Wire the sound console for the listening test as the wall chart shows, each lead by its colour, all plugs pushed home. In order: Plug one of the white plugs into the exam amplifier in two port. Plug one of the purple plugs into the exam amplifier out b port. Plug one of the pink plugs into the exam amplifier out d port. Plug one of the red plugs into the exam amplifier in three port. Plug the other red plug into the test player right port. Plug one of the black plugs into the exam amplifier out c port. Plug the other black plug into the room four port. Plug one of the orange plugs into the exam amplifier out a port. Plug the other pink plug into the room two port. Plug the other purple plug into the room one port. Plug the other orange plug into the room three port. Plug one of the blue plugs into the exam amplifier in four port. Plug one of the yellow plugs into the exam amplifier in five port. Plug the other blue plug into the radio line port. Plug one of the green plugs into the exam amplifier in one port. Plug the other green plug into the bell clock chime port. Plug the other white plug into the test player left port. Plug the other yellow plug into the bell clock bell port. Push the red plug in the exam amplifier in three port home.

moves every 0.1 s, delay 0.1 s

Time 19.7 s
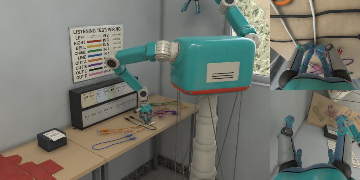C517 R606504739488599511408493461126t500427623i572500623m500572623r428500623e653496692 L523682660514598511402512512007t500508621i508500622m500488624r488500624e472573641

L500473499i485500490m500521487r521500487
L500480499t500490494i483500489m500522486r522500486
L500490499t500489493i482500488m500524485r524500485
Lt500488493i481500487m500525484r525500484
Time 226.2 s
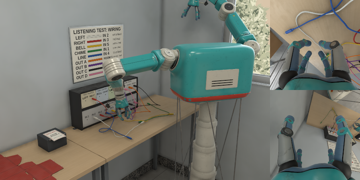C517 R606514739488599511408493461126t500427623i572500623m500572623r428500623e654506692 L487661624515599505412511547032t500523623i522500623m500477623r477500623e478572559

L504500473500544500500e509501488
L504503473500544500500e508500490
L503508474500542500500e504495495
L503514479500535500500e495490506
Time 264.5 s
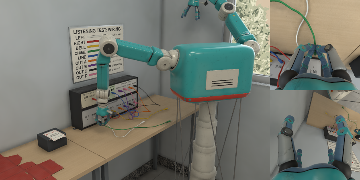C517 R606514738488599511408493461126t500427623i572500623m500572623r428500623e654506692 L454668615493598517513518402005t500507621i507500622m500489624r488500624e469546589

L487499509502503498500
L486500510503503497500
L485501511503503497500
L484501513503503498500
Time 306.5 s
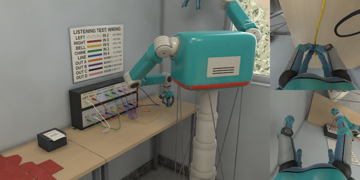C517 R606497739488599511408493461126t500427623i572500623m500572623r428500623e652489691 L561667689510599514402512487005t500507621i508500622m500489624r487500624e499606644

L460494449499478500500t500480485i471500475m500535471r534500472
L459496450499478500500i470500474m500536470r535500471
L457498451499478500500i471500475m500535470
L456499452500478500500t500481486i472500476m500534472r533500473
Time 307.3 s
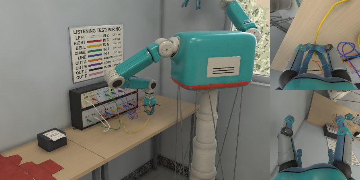C517 R606497738488599511408493461126t500427623i572500623m500572623r428500623e652489691 L524664646500599516431511428005t500507621i508500622m500489624r487500624e475591595

L448483465500479500500
L447477471500479500500
L446472475500479500500
L447469477500479500500
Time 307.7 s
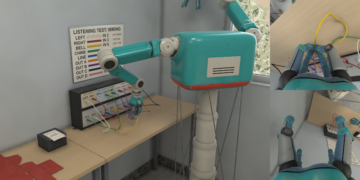C517 R606497738488599511408493461126t500427623i572500623m500572623r428500623e652489691 L502656632495599515457512410005t500507621i508500622m500489624r487500624e468562582

L455459487500479500500
L463451500499478500500e513414541
L463460516499480500500t500482488i474500479m500532475r532500476e516440536
L457474529500482500500t500484489i475500481m500531477r530500478
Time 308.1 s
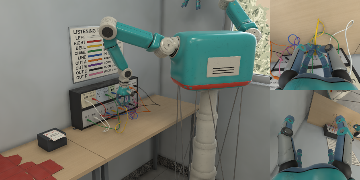C517 R606497738488599512408493461126t500427623i572500623m500572623r428500623e653489692 L483639628491599512487510401005t500507621i508500622m500489624r487500624e470525593

L454488534501488500500
L455496536501493500500
L467501528e490523493
L477502518500498500500e493518497
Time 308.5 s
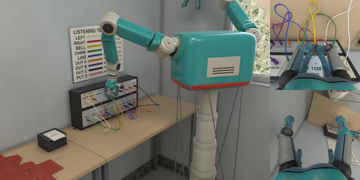C517 R606497738488599511408493461126t500427623i572500623m500572623r428500623e652489691 L464636643490599510503511401005t500507621i508500622m500489624r488500624e472519600

L483501511e498506510
L489501509e501499517
L494501507m500531476e501498514
hold
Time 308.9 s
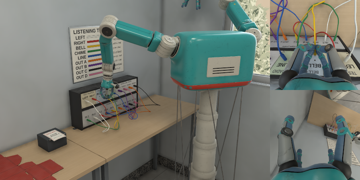C517 R606497739488599511408493461126t500427623i572500623m500572623r428500623e653488692 L458637648490599510504510401005t500507621i508500622m500489624r487500624e470523603

hold
hold
hold
L498498502500500501500
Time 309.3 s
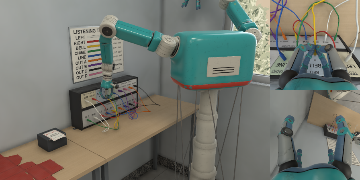C517 R606497738488599511408493461126t500427623i572500623m500572623r428500623e653488692 L458638649490599510504511401005t500507621i508500622m500489624r487500624e470523604

L496498504
L493498506501499501500
L491499507
L492499507
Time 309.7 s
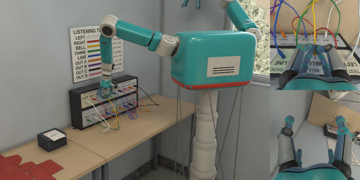C517 R606497739488599511408493461126t500427623i572500623m500572623r428500623e653488692 L456637651488599511504511401005t500507621i508500622m500489624r487500624e471523607

L493498506e502499512
L495498505e503497512
L496498504500500501500t500482487i473500478m500532474r532500475
L496498503t500480485i471500475m500535470r535500472
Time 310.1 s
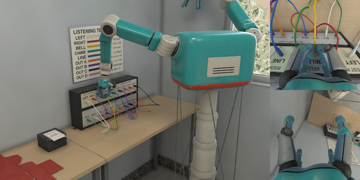C517 R606497738488599511408493461126t500427623i572500623m500572623r428500623e653488692 L454638653489599510505511401005t500507621i508500622m500489624r487500624e471522611

Lt500478482i468500470m500538465r537500467
Lt500477481i467500468m500539463r538500465
hold
hold
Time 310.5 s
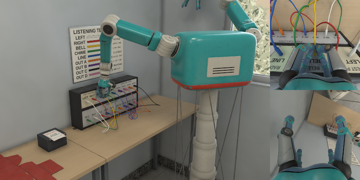C517 R606497738488599511408493461126t500427623i572500623m500572623r428500623e653489692 L453637653488599510504511401005t500507621i508500622m500489624r488500623e471522612

L497499503
L495498504
L493498506e502499510
L490498509e505497519
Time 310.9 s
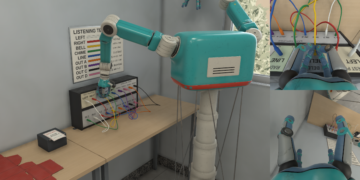C517 R607497738488599512408493461126t500427623i572500623m500572623r428500623e653489692 L453638654489599510505510401005t500507621i508500622m500489624r488500623e471523612

L489498510e506496520
L490498509e505497516
L490498509e503499510
hold
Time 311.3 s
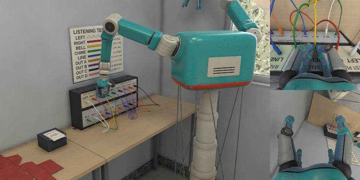C517 R607497738487599512408493461126t500427623i572500623m500572623r428500623e653488692 L452638654490599509505509401005t500507621i508500622m500489624r488500623e473521619

hold
hold
L495498505501500501500t500479484i470500473m500536468r536500470
L499498501t500490493i482500487m500523483r523500484
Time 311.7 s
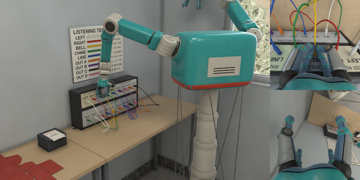C517 R607497738487599512408493461126t500427623i572500623m500572623r428500623e653488692 L452638654490599509504509401005t500507621i507500622m500489624r488500623e474521620

L500499500t500503500i500500498m500504496r505500496
L500498500500500500500t500509502i508500501m500496499r497500499
L500498500t500510503i509500502m500496499r497500500
Lt500509503i509500503m500496500r497500500
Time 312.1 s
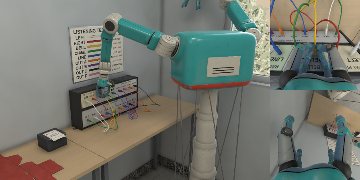C517 R606497739488599511408493461126t500427623i572500623m500572623r428500623e653488692 L452637654489599509504509401008t500509621i509500621m500488623r487500623e474520620

L500498500t500507501i507500501m500492500r495500500
L502495499t500511500i512500500m500483500r488500500
L504491497t500515499i516500499m500474499r483500500
L508482493t500513500i514500500m500474499
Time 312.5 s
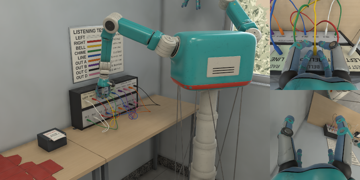C517 R606497738488599511408493461126t500427623i572500623m500572623r428500623e653488692 L453636654489599509504509401030t500523623i521500623m500480622r479500623e474519620

L513474489m500479498e506479482
L516469485t500503500m500495500e510474478
L517467482m500505501e515470481
L516466477m500509502e520468480
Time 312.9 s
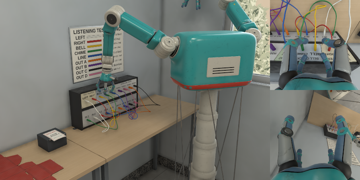C517 R606497738488599511408493461126t500427623i572500623m500572623r428500623e652489692 L458625649489599509504510401062t500533623i532500623m500458621r468500623e477510613

L513465468e523468473
L510466460500501499500e526470465
L508468455e528474460
L507472456e527482459
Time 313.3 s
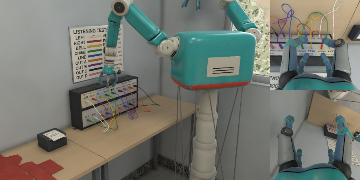C517 R606497739488599511408493461126t500427623i572500623m500572623r428500623e652489691 L463610634489599510504510401054t500533623i533500623m500466623r467500623e488496602

L505480468e519492460
L502489481e509503466
L500495492e503505481
hold
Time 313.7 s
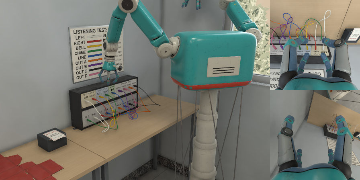C517 R606497738488599511408493461126t500427623i572500623m500572623r428500623e653488692 L465603622489599510504511401053t500533623i533500623m500467623r467500623e496492584

hold
hold
L500508500502500503500t500494500i494500500m500506500r506500500
L500517501504500505500t500488500i488500500m500512500r511500500
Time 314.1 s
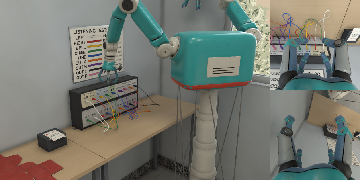C517 R606497738488599511408493461126t500427623i572500623m500572623r428500623e653489691 L464603622489599510504511401053t500533623i533500623m500467623r467500623e497492583

L500517501504500504500t500488500m500512500r511500500
L501512501503500503500t500488500i488500500m500512500r512500500e493501521
L503510500t500489500i488500500m500512500r512500500e492505506
L503510499502500502500t500496499i494500498m500506498r505500498e490511490
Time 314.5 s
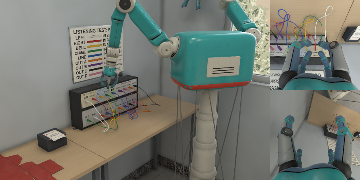C517 R606497739488599511408493461126t500427623i572500623m500572623r428500623e653489691 L464610623483598514504515401029t500521623i522500623m500478623r478500623e493492592

L500509499503500502500t500487493i481500490m500519490r519500490
L499509500503500503500t500498499i497500499m500503499r503500499
L500510501502500503500t500490495i486500493m500514493r514500493
L501510502502500503500t500485491i479500485m500521485r521500486
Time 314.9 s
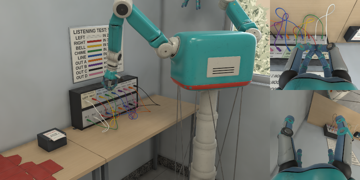C517 R606497738488599511408493461126t500427623i572500623m500572623r428500623e652489691 L465614623480596518503519402004t500509619i508500619m500492619r492500618e489498585

L500510501502500503500t500503503i504500504m500496504r496500504
L500510500503501503500t500505503i504500503m500497503r495500504
L500512500503501503500t500504502i503500502r496500502
L500522502504500505500t500502502i504500502m500497502r496500502
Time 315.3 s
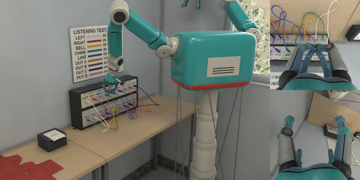C517 R606497738488599511408493461126t500427623i572500623m500572623r428500623e652489691 L464619624476595522502523403006t500510622i509500621m500491621r491500621e485505579

L499531503506500508500
L498534505507501509500t500501501r498500502
L496538507508501510500
L492545510509501511500
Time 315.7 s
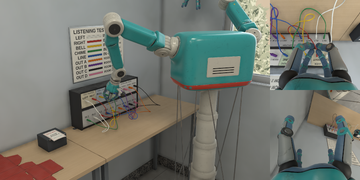C517 R606497738488599511408493461126t500427623i572500623m500572623r428500623e652489691 L464631626467590530499531405011t500512623i512500623m500488623r488500623e477520577

L489550514510501511500e468552556
L488551517509500509500e478559550
L490551518508499507500
L492540521505500504500
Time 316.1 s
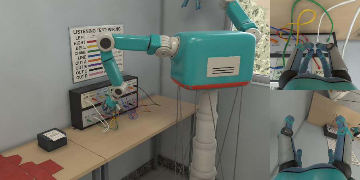C517 R606497739488599511408493461126t500427623i572500623m500572623r428500623e653488691 L458655633453577543491544411011t500513623i512500623m500488623r487500623e465541597

L496528522502500502500
L503516525
L507507527
L501502526
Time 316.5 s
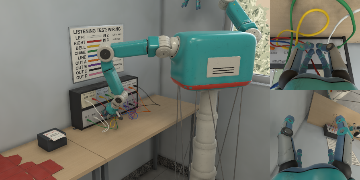C517 R606497738488599511408493461126t500427623i572500623m500572623r428500623e652489691 L457666643451574546490547412011t500513623i512500623m500488623r487500623e464557608

L494500522
L492500515m500499500e501501511
L494499508
hold
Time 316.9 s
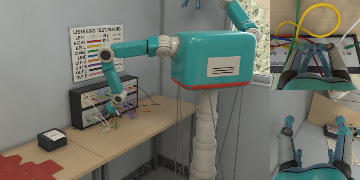C517 R606497738488599511408493461126t500427623i572500623m500572623r428500623e653488691 L455667652451574545490547412012t500513623i512500623m500488623r487500623e464559613

L499499500
hold
hold
hold
L498499498500499500500
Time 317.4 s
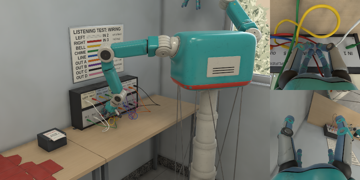C517 R606497738488599511408493461126t500427623i572500623m500572623r428500623e653488691 L454667652451575545490547412012t500513623i512500623m500487623r487500623e464558614

L495500498
L492502500
L492504503
L494504504
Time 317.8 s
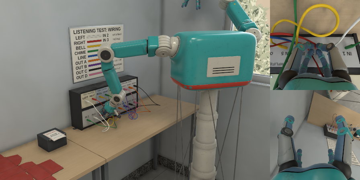C517 R606497738488599511408493461126t500427623i572500623m500572623r428500623e653488691 L452668652451574545491547412012t500513623i512500623m500487623r487500623e464559614

L497501503
hold
L499499501
hold
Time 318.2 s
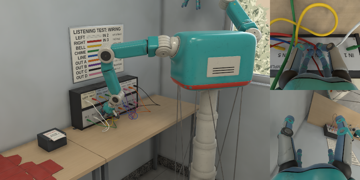C517 R606497738488599511408493461126t500427623i572500623m500572623r428500623e653488691 L451669653451575545491547412013t500513623i513500623m500487623r487500623e464560614

hold
Lm500504500r504500500
Lm500505500r505500500
Lm500505500r505500500
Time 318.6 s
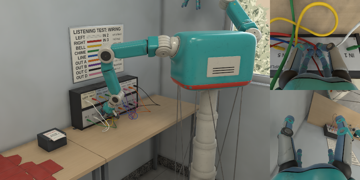C517 R606497738488599511408493461126t500427623i572500623m500572623r428500623e653488691 L450669653451575545491547412012t500513623i513500623m500488623r488500623e464560614

Lm500506500r506500500
Lm500506499r500500499
Lt500493497i490500495m500510494r511500494
hold
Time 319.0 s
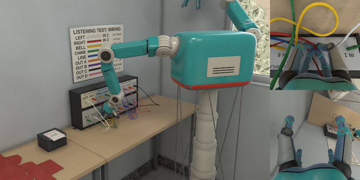C517 R606497738488599511408493461126t500427623i572500623m500572623r428500623e653488691 L450669653451574545491547412008t500513623i513500623m500492624r491500624e464560614

Li491500496
hold
Lm500507496
hold
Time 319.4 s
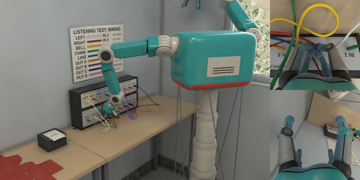C517 R606497738488599511408493461126t500427623i572500623m500572623r428500623e653488691 L450669653451574545491547412004t500511623i510500622m500494622r493500623e464560614

hold
L499500500
L498500501
L497500503
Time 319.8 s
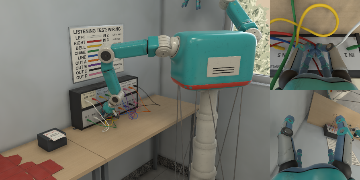C517 R606497738488599511408493461126t500427623i572500623m500572623r428500623e653488691 L450669653451574545491547412004t500511623i510500622m500494622r493500623e464560614

L495500504
L495500505501500500500
L494499506
hold
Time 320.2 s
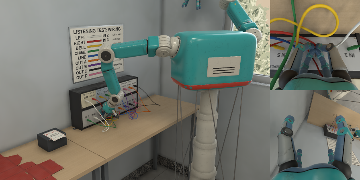C517 R607497738488599512408493461126t500427623i572500623m500572623r428500623e653488691 L450669653451575545491547412004t500511623i511500622m500494622r493500623e464560614

hold
L494499506
hold
L493499507
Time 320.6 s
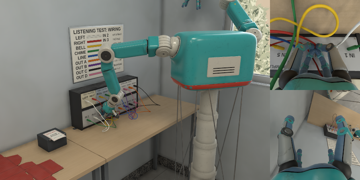C517 R607497738488599512408493461126t500427623i572500623m500572623r428500623e653488691 L450669653451575545491547412004t500511623i511500622m500494622r493500623e464559614

hold
L493499507
hold
hold
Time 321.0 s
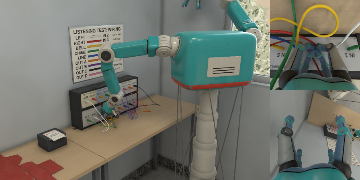C517 R607497738488599512408493461126t500427623i572500623m500572623r428500623e653488691 L450669654452575545491547412004t500511623i511500622m500494622r493500623e464559614

L492498508
L491498509
L490498510
L490497510
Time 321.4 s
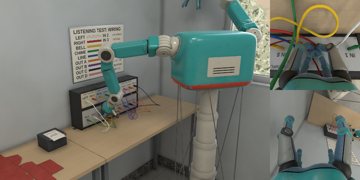C517 R607497738488599512408493461126t500427623i572500623m500572623r428500623e653488691 L450669654452575545491547412004t500512623i511500622m500494622r493500623e464559614

L490497510
L490498510
hold
hold
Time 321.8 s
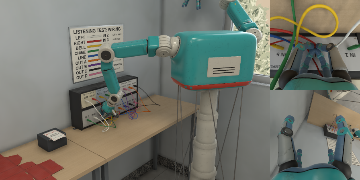C517 R607497738488599512408493461126t500427623i572500623m500572623r428500623e653488691 L449669654452576544491546412005t500512623i512500622m500494622r493500623e464559614

L492498509r508500496
L493498507t500496499i494500498m500503498r504500498
L495498505t500500499i499500500m500496500r497500500
L497499503t500503500i503500500m500491501r492500500
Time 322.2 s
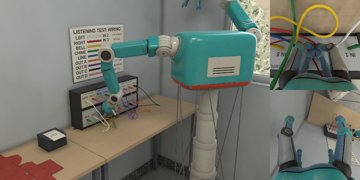C517 R607497738488599512408493461126t500427623i572500623m500572623r428500623e653488691 L449668654452575545491547412006t500513623i512500623m500494622r493500623e464559614

L499499501i503500500m500491501r492500500
L502500498i503500500m500491501
L504500496
Lm500496500
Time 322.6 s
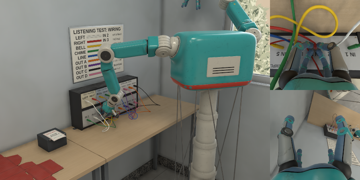C517 R606497739488599511408493461126t500427623i572500623m500572623r428500623e653488691 L450668654451574545491547412018t500515623i515500623m500485623r486500623e464559614

hold
L501498499
hold
L500499499m500500501
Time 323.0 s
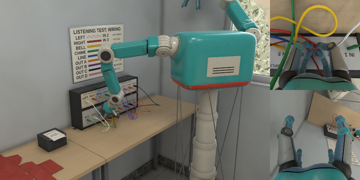C517 R606497739488599511408493461126t500427623i572500623m500572623r428500623e653488692 L450668653451574546491548413020t500516623i516500623m500482623r485500623e464559614

Lm500501501
Le500502496
Lm500502500e500505488
Li499500500m500502499e500506482
L501499499m500502499e500505481
